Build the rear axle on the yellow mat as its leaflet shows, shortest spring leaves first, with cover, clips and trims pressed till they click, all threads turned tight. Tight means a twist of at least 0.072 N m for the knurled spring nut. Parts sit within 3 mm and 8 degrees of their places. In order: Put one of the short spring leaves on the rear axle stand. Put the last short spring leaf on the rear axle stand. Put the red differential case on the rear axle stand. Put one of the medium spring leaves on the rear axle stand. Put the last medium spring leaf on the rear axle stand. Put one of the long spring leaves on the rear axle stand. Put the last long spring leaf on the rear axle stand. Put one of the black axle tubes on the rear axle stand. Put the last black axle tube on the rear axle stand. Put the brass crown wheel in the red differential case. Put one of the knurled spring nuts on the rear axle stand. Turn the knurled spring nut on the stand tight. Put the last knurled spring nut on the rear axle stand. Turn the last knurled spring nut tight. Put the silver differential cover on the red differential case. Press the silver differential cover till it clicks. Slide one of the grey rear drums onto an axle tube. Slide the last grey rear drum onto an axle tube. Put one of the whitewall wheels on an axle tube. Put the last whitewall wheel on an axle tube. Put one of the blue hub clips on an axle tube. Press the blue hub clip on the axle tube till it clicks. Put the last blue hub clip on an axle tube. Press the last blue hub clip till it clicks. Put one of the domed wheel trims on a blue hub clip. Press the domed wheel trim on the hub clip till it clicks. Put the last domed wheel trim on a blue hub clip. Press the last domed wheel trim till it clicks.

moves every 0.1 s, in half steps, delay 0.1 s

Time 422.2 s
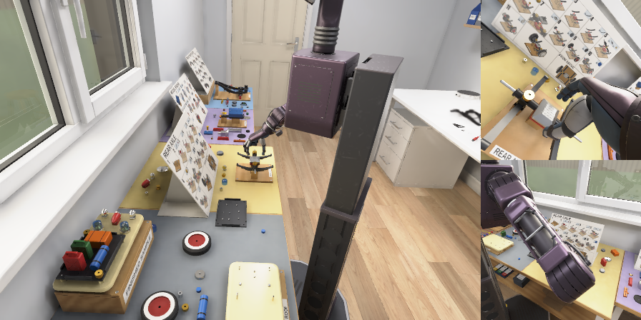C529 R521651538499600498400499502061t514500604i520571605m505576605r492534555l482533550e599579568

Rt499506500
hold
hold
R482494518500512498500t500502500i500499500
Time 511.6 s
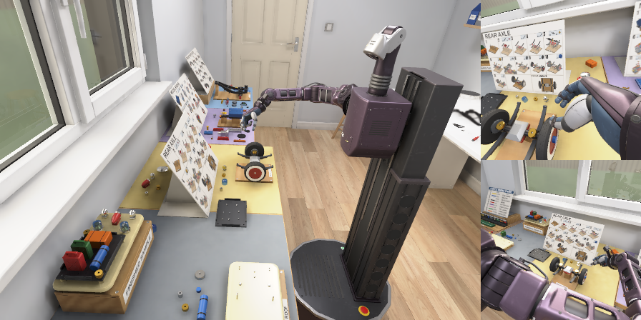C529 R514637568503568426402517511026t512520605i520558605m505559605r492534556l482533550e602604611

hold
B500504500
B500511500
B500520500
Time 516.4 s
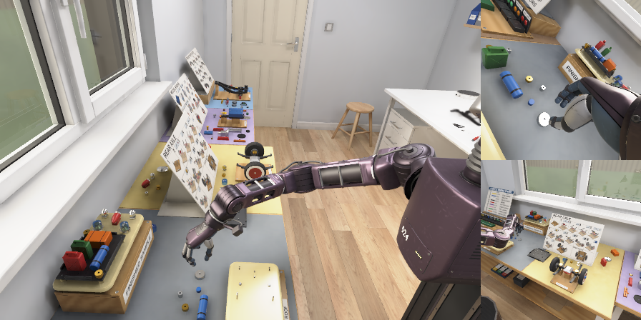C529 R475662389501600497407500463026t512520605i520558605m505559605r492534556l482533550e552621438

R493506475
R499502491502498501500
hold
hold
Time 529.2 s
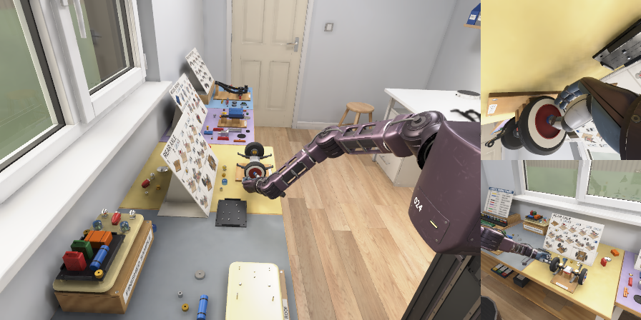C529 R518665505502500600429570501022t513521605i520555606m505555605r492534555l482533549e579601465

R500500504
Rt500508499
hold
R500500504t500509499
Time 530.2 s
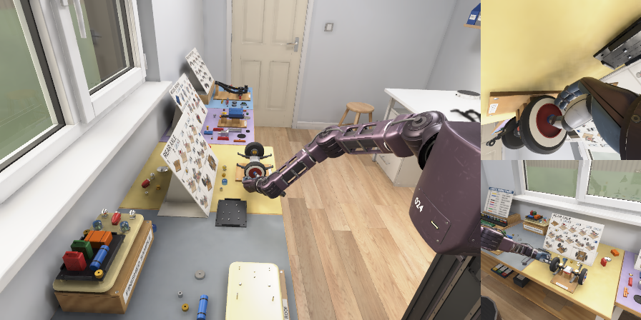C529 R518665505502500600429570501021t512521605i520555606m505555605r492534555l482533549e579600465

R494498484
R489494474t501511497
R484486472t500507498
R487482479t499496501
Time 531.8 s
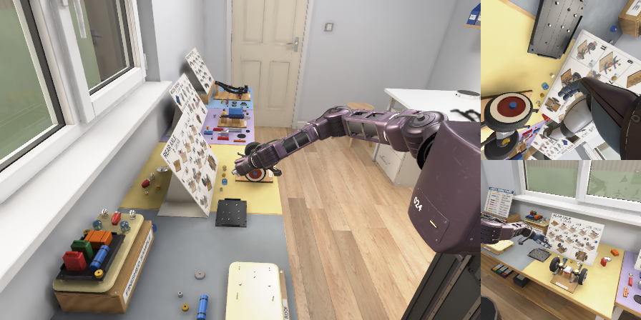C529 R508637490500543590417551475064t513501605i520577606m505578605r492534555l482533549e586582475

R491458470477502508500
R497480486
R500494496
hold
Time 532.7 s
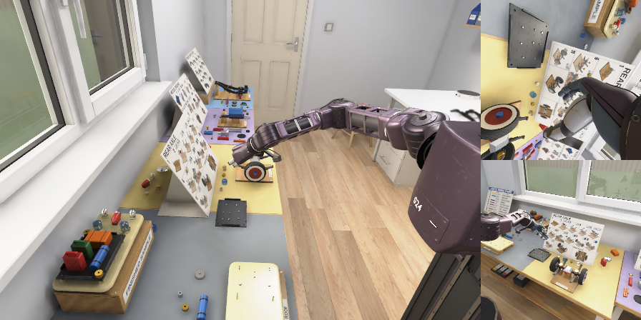C529 R506630486499555583415543470064t512501605i520578606m505578605r492534555l482533549e586580478

B509476500
B512470499
B514465499
B515460500
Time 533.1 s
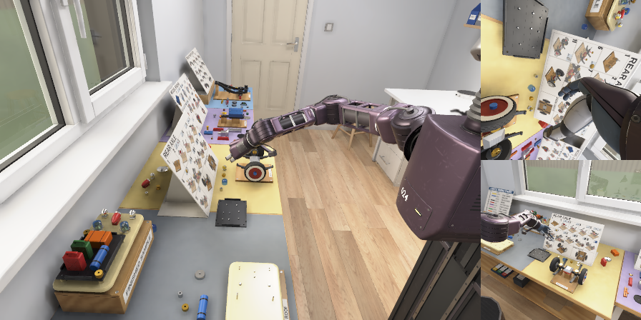C529 R502630498499555583415543470064t512501605i520578606m505578605r492534555l482533549e582580491

B517455500
B519451499
B520447499
B521444500
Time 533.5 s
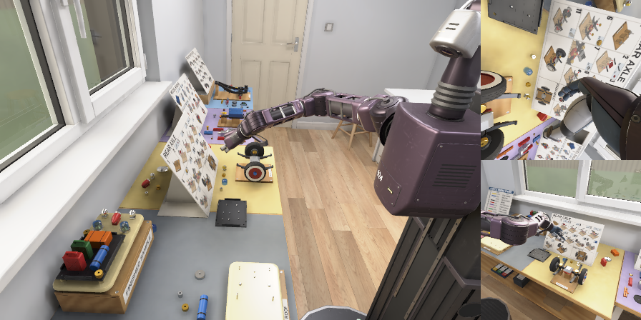C529 R495630518499555583415543470064t512501605i520578606m505578605r492534555l482533549e575580512

B522442500
B523440499
B523439499
B523439499
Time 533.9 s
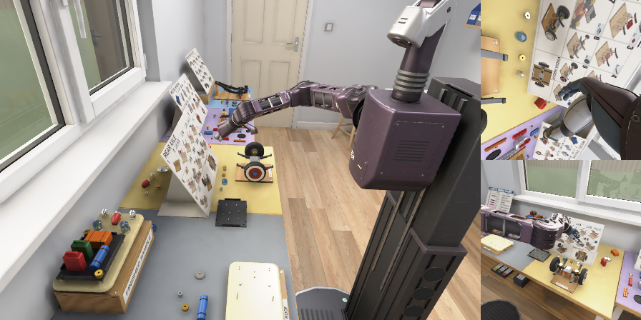C529 R487630544499555583415543470064t512501605i520578606m505578605r492534555l482533549e567580539

B523439499
B523439499
B522442500
B521445500
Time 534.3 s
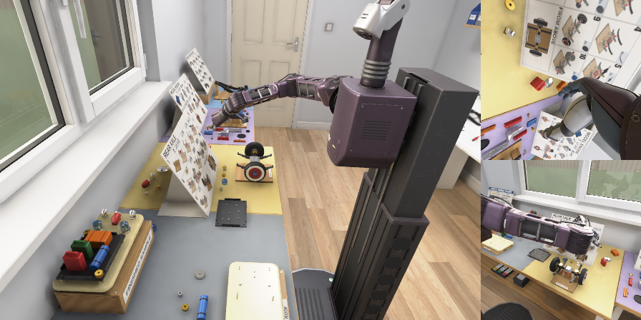C529 R478631572499556583415543471064t512501605i520578606m505578605r492534555l482533549e558580566

R502496496500500500500 B520447499
B520449499
B518454499
B516459500
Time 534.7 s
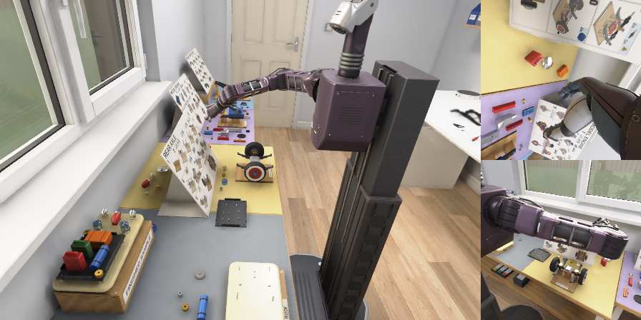C529 R471630595500556583415543470064t512501605i520578606m505578605r492534555l482533549e551580588

B514463500
B512469500
R502498496 B509474499
B507480499
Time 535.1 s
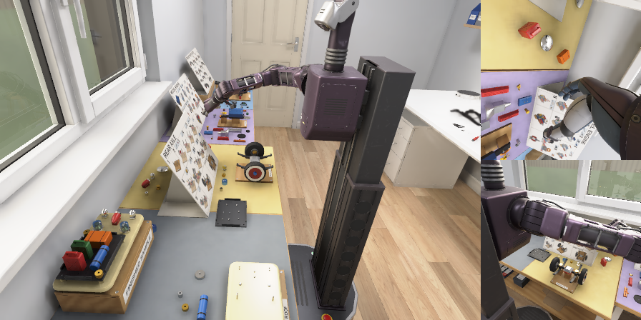C529 R466630611500556583415543471064t512501605i520578606m505578605r492534555l482533549e546580602

B505487500
B503493500
hold
hold
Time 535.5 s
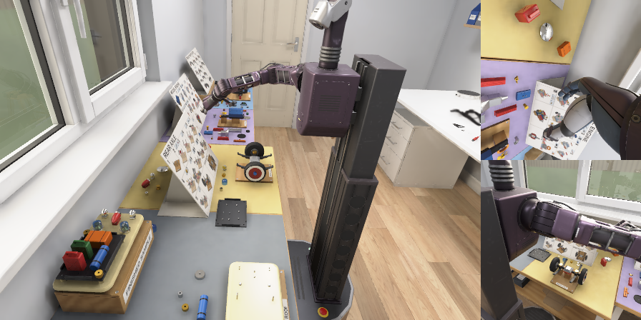C529 R464630616500556583415543471064t512501605i520578606m505578605r492534555l482533549e545580606

hold
hold
hold
hold
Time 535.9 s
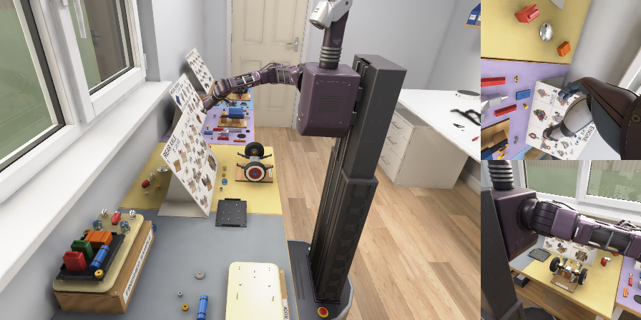C529 R464630616500556583415543471064t512501605i520578606m505578605r492534555l482533549e545580606

hold
R486502492488500502500
R467510485476498501500
R451522476462500502500
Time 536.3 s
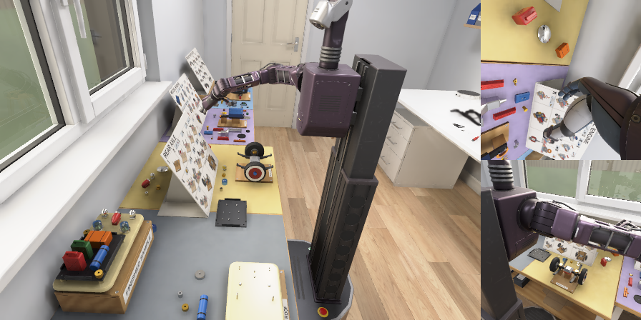C529 R461632614499562578415540467064t512501605i520578606m505578605r492534555l482533549e543581606

R444532467451502504500
R442544457443504507500
R448554453441506506500
R456564450439508506500
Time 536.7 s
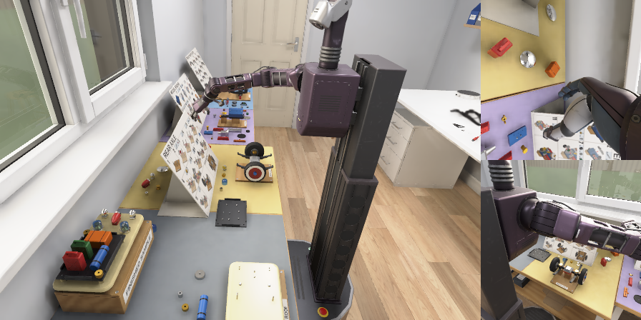C529 R449642606499587549413523457064t512501605i520578606m505578605r492534555l482533549e535586600

R464572446440510504500
R473574450445510502500
R479568455454510501500
R485552464468510500500
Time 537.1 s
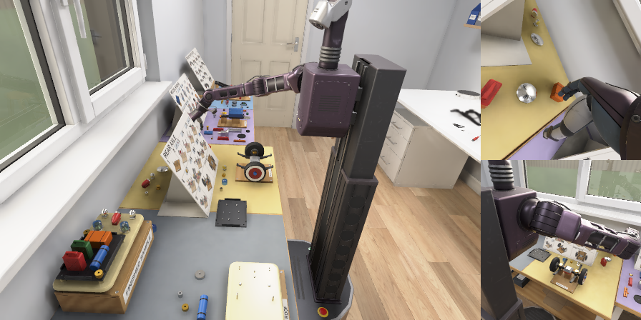C529 R443657594500599511409504458064t512501605i520578606m505578605r492534555l482533549e526595591

R491538475478508500500
R495518485489504500500
hold
R503498499
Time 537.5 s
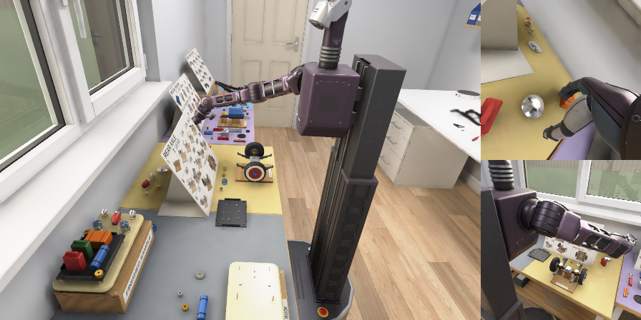C529 R441663591500600500408500461064t512501605i520578606m505578605r492534555l482533549e523599586

R503498499
R502502494
R505516478499500502500
R509532463
R509542461
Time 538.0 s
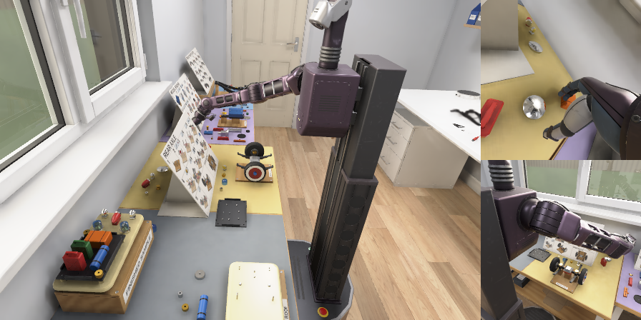C529 R441665588500600500408500461064t512501605i520578606m505578605r492534555l482533549e524601585

R506544468
R503542482
R503536493
R501520498
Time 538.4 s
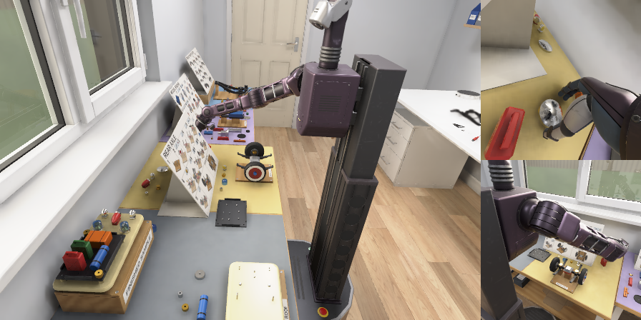C529 R442675583500600500408500461064t512501605i520578606m505578605r492534555l482533549e523605581

R501506498
R501498498500500500500
Rt500505500i500496500m500495500
hold
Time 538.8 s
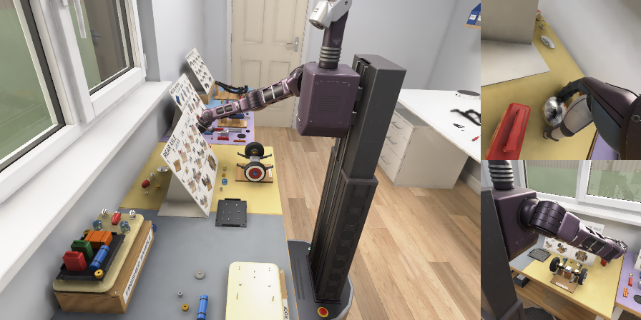C529 R442676583500600500408500461064t512501605i520577606m505578605r492534555l482533549e522606579

Rm500495500
Rt500504500i500497500m500495500
Rt500504500i500496500m500495500
Rt500504500m500495500
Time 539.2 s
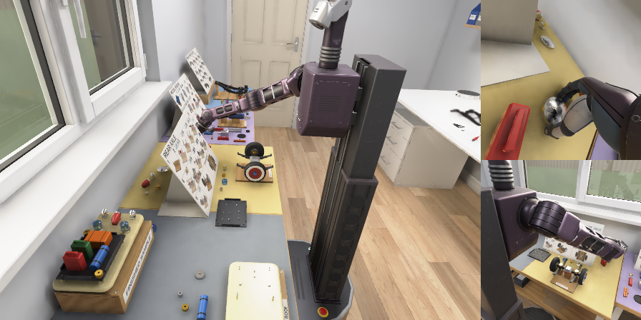C529 R442676583500600500408500461052t513507605i520573606m505571605r492534555l482533549e522606579

Rt500504500i500496500m500495500
Rt500499500i500496500m500500499
Ri500496500m500501500
Rt500502500i500500499m500499500
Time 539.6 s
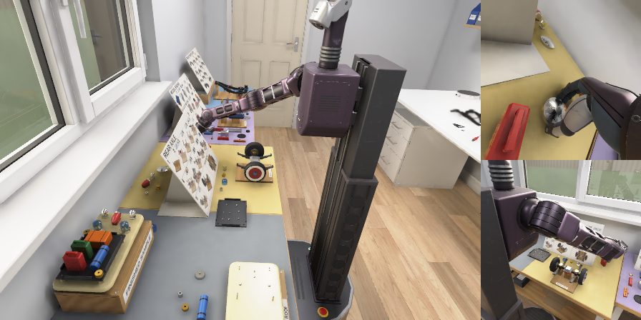C529 R442676583500600500408500461050t513507605i520568606m505569605r492534555l482533549e522606579

Rt500508500i500499500m500496500r500500499l501500499
Rt500509500r500500497l501500498
Ri500497500m500496499
Rm500495499l500500498
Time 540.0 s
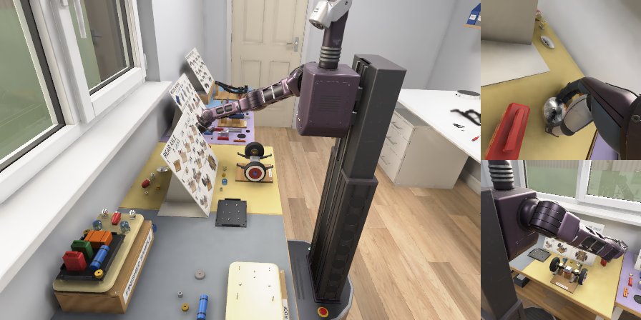C529 R442676583500600500408500461047t513509605i520569606m505569606r492534553l482533548e522606579

Rr500500498l500500498
Rr500500498
Rr500500498l500501498
hold
R503494497
R503486497t501507499r499501499
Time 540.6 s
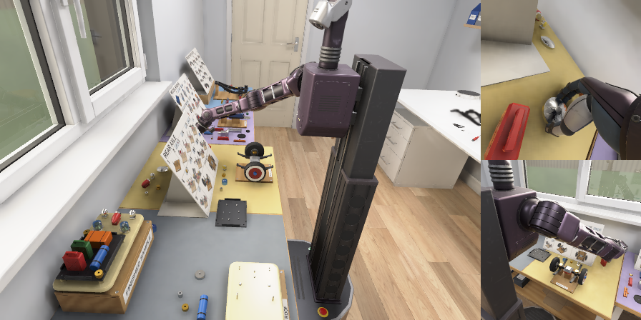C529 R442676583500600500408500461047t513509605i520569605m505568605r492534550l482534545e522606580

R501480498
R501476498
R501472498
R503468499
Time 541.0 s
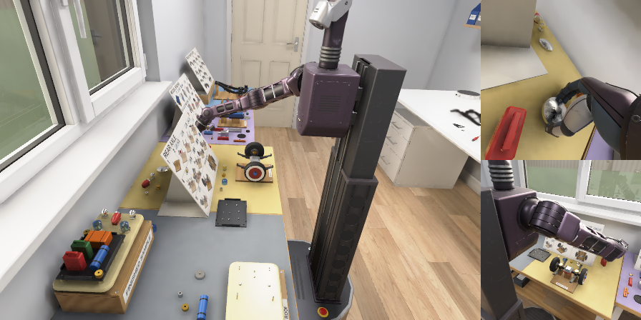C529 R442672583500600500408500461047t513509604i520569605m505568605r491535549l482534545e524604583

R503464499e509478525
R503464497
R503476497
hold
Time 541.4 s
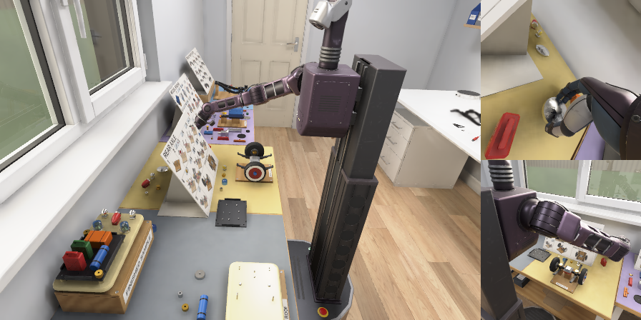C529 R442665583500600500408500461047t513509604i520569605m505568605r491535549l482534545e526600588

R501498498
hold
hold
R502492512487504501500
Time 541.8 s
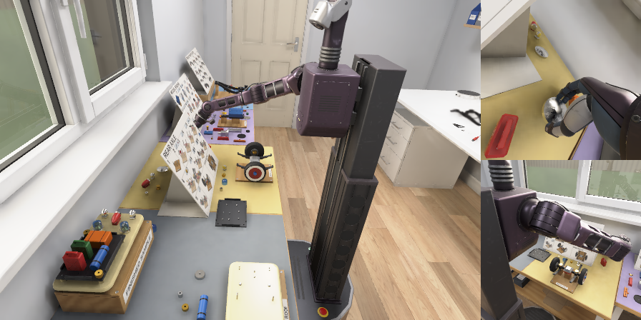C529 R442665583500600500408500461047t513509604i520569605m505568605r491535549l482534545e526600588

R505486526473510502500
R514478536458518502500
R526472537449524499500
R542470534444528494500
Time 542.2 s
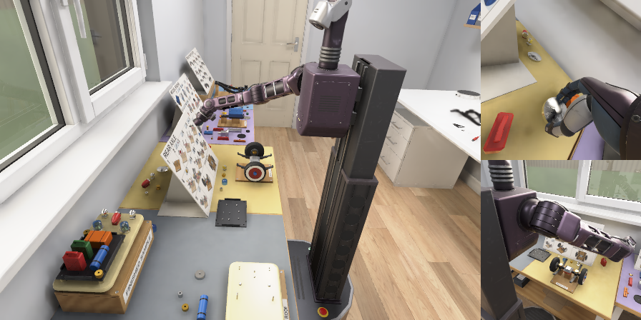C529 R444662588498597477405491471047t513509604i520569605m505568605r491535549l482534545e527601588

R553470528444532488500t499507500i499497500
R566472524445536482500
R571476516448536479500
R578482510450536473500
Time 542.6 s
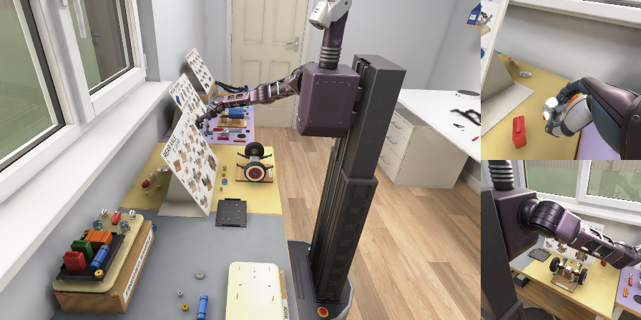C529 R455656593496581441400494499047t512508604i520568605m505568605r491535549l482534545e540602596

R582486505453536468500e581478544
R586492500455534462500
R588498495457532457500
R589504489461530454500
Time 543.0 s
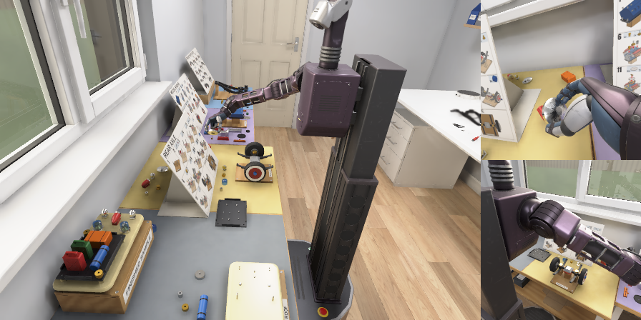C529 R473653593494558418405523523047t512508604i520568605m505568605r491535549l482534545e557596605

R591510483462528450500
R593516479465526447500
R590520474468524446500
R588524469469520444500
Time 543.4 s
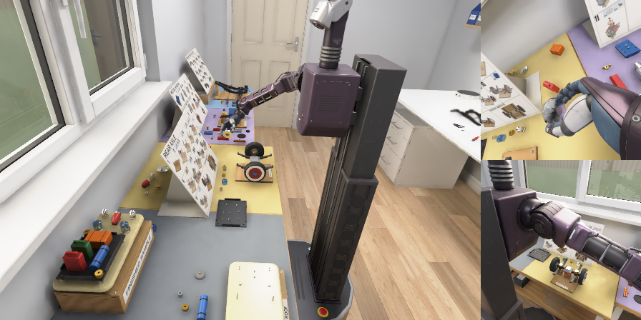C529 R492654590493536407427561529047t512508604i520568605m505568605r491535549l482534545e567586609

R586524464469516442500
R582524458470512440500
R577524454471508439500
R569522452471504443500
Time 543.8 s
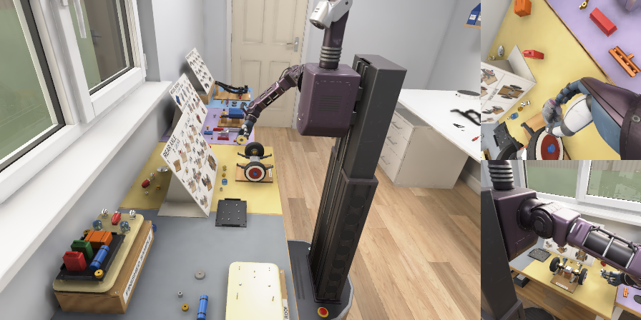C529 R510659581492517402463591519047t512508604i520568605m505568605r491535549l482534545e569583610

R560518453475502449500
R547512463480498459500
R530506473485498472500
R515504484493498486500
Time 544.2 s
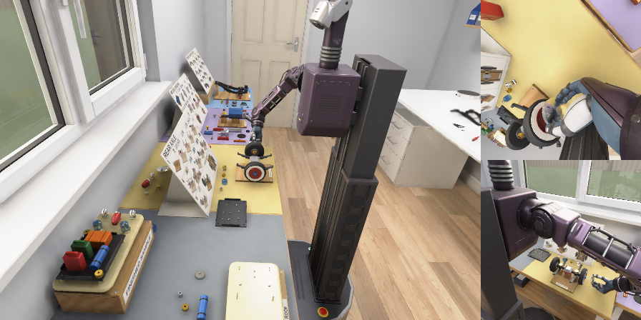C529 R522662573494502400496600502047t512508604i520568605m505568605r491535549l482534545e569586609

hold
Rt501507500
hold
hold
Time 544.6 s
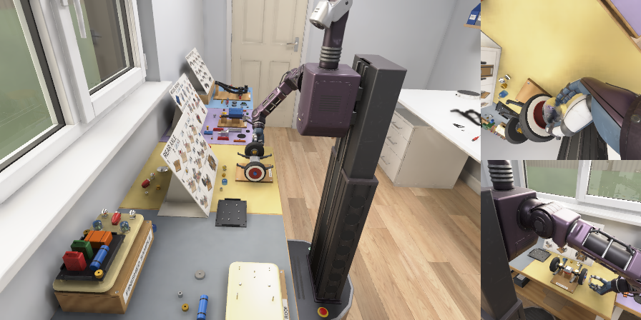C529 R523662572495500400500600500047t513508605i520568605m505568605r491535549l482534545e569587609

hold
hold
R499500497
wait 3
R495500496
R492500493
